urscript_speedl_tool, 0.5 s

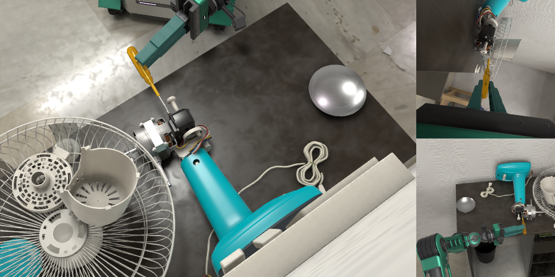R -132 820 470, -68 9 -73, 2 -99 -14, 17. Camera 901, 0 94 35, 100 0 0

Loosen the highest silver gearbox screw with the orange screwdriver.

speedl(in_tool([-0.006, 0.007, 0.003, 1.12, 0.00, 0.37]), a=5)
rq_move(255)
